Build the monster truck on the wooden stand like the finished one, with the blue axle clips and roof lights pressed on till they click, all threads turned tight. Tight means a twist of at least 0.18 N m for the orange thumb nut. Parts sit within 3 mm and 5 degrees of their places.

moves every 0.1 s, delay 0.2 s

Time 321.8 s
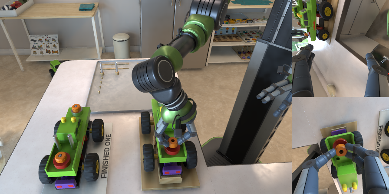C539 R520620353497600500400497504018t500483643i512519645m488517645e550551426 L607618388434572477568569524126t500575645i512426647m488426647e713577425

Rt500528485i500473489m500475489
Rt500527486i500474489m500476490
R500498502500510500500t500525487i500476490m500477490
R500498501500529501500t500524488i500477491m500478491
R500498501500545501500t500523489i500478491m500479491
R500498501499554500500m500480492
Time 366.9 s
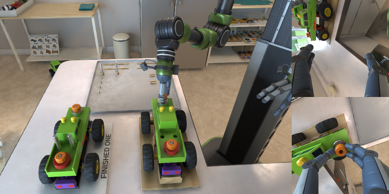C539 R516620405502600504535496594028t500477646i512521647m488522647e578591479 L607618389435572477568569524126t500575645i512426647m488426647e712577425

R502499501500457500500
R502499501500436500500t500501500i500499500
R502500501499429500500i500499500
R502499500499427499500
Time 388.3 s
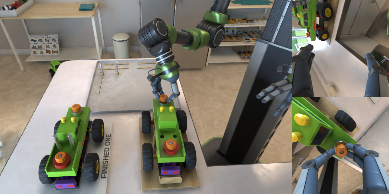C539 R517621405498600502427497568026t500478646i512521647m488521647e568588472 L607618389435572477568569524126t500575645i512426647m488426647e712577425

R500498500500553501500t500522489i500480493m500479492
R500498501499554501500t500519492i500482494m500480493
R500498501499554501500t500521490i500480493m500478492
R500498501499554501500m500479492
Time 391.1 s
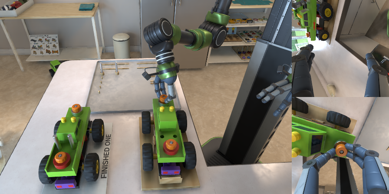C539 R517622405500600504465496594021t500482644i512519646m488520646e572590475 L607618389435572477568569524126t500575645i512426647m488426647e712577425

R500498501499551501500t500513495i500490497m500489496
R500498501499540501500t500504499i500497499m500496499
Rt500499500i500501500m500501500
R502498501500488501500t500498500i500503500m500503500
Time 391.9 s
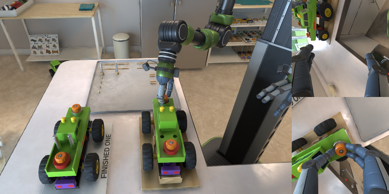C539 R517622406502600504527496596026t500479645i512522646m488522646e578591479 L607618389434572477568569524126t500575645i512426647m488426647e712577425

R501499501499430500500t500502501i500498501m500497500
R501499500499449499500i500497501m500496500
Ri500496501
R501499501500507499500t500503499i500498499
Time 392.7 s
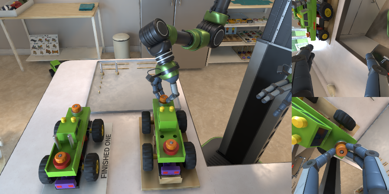C539 R517622405499600503438497578022t500482644i512521646m488520646e569588473 L607618389435572477568569524126t500575645i512426647m488426647e712577425

R500498501500555501500t500519491i500483494m500483494
R500498501500554501500
R500498501500552501500t500516493i500486495m500486495
R501498500499540501500t500506498i500496499m500496499
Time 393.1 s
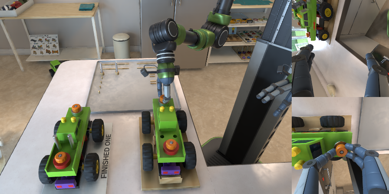C539 R517622405501600504505496600019t500483643i512519645m488518645e577591478 L607618389435572477568569524126t500575645i512426647m488426647e712577425

Rt500499500i500501500m500501500
R502498500499489501500t500498500i500502500m500503500
R502499500500458500500t500497500i500503500m500503500
R502499500500437500500
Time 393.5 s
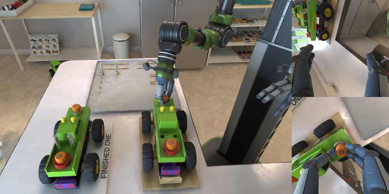C539 R516622405502600503544496590021t500482644i512520646m488520646e579592480 L607618389435572477568569524126t500575645i512426647m488426647e712577425

R502499500499429500500m500501500
R501499501499427500500i500500499
R501498501499431500500t500500502i500497501m500497501
R501498500499449499500t500501502
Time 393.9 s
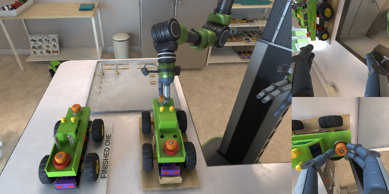C539 R517622405499600504474496596027t500479644i512523646m488522646e572590476 L607618389434572477568569524126t500575645i512426647m488426647e712577425

R501498500499471499500i500497501m500501501
Rt500502499i500498499m500497499
R501499501500497500500t500501500i500497499m500497499
Ri500497499m500496499
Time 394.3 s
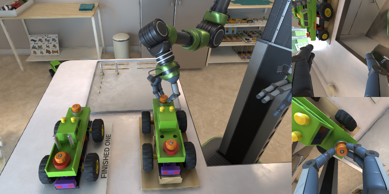C539 R517621405498600502427497568025t500480646i512522647m488522647e568588472 L607618389435572477568569524126t500575645i512426647m488426647e712577425

Rt500501500m500497499
Rt500508497i500493498m500493498
R501500500500503500500t500513495i500489497m500489497
R500500501500518501500t500511496
R500499501501535501500
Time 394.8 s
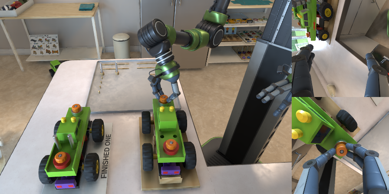C539 R517621406498600502425497566023t500481645i512521647m488521647e567588471 L607618389435572477568569524126t500575645i512426647m488426647e712577425

R500499501501548501500t500508497i500492497m500491497
R500499501500552500500t500508498i500493498m500493498
R500499501499553501500t500507498i500494498m500494498
R500499502499554501500t500506498i500495498
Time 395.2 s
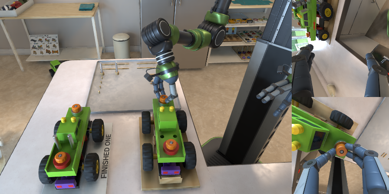C539 R517622405499600504458495590021t500482645i512520646m488520647e572590475 L607618389435572477568569524126t500575645i512426647m488426647e712577425

R500499502500554501500m500495498
R500499502500552501500t500504499i500497499m500496499
R500499501500539501500t500502500i500499500m500499500
Rt500500499i500501500m500501500
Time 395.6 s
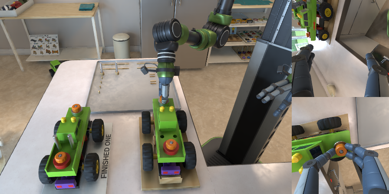C539 R516622405501600504513496599022t500481645i512519646m488519646e577591479 L607618389435572477568569524126t500575645i512426647m488426647e712577425

R501499501500488500500t500499500i500503500m500503500
R502500501500457500500t500497500i500504500m500504500
R502500501500437500500t500497500i500504500m500504500
R502499500500429500500
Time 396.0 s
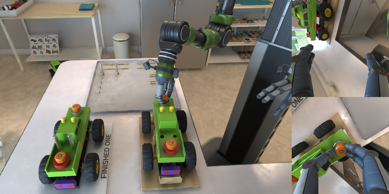C539 R516621406502600504541496591025t500479645i512521646m488521647e579592479 L607618389434572477568569524126t500575645i512426647m488426647e712577425

R502499500499427499500t500498500
R501498500499430499500t500503500i500496500m500495500
R501499501499449499500
R501498501500471499500i500495500
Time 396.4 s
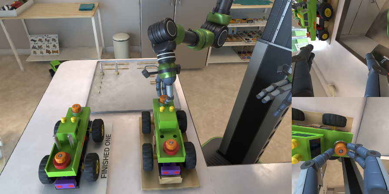C539 R517622406498600504453495588031t500476645i512524646m488524647e570589474 L607618389435572477568569524126t500575645i512426647m488426647e712577425

R501499501t500509497i500493498m500493498
R501499501500497500500t500520491i500485494m500485494
Rt500521490i500483493m500483493
Rt500513495i500489496m500488496
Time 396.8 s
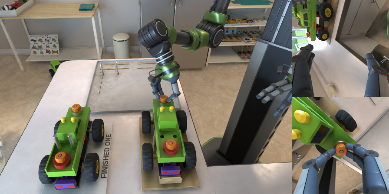C539 R517621406498600503425496566022t500481645i512520647m488520647e567588471 L607618389435572477568569524126t500575645i512426647m488426647e712577425

Rt500508498i500493498m500493498
R501498501500501500500t500512495i500489496m500489496
R501499500500507500500t500522489i500481492m500481492
R500501500500515500500t500527486i500478491m500478490
R500502500499520500500t500527486i500477490m500476490
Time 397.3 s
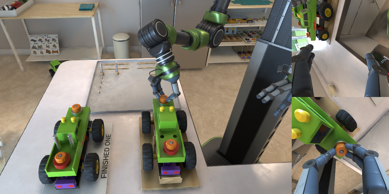C539 R517622406497600503425496566020t500482644i512519646m488519646e568588471 L607618389435572477568569524126t500575645i512426647m488426647e712577425

R500502501499522500500
R500502501500522500500t500528485i500475489m500475489
R500502501500523500500t500532481i500472487m500472487
R500502501500523500500t500535478i500469485m500469485
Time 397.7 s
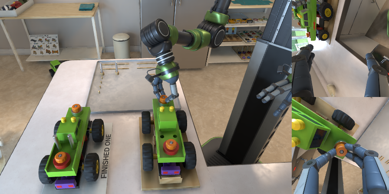C539 R517622406498600503440496580018t500484643i512518645m488518645e570589473 L607618389434572477568569524126t500575645i512426647m488426647e712577425

R501502501500523500500t500536476i500468484m500468483
R501502501500523500500
R501502501500523500500
R500502501499522500500
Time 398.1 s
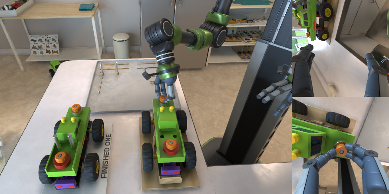C539 R517622405499600504464496593017t500484643i512518645m488518645e572590476 L607618389434572477568569524126t500575645i512426647m488426647e712577425

R501502502499522500500
R501501502500522500500
R501501502500523500500
R501502502500523500500
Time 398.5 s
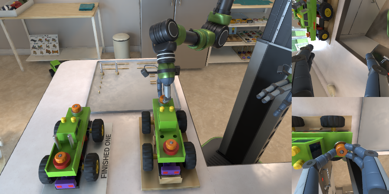C539 R517622405500600504490496599017t500484643i512518645m488518645e575591478 L607618389434572477568569524126t500575645i512426647m488426647e712577425

R501501502500523500500
R501501502500523500500
R501501502500523500500
R501501502500523501500
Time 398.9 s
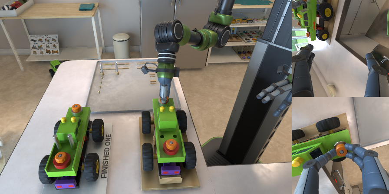C539 R517622405501600504518496598017t500484643i512518645m488517645e577591479 L607618388435572477568569524126t500575645i512426647m488426647e712577425

R501501502500521501500
R501501502499515500500
hold
hold
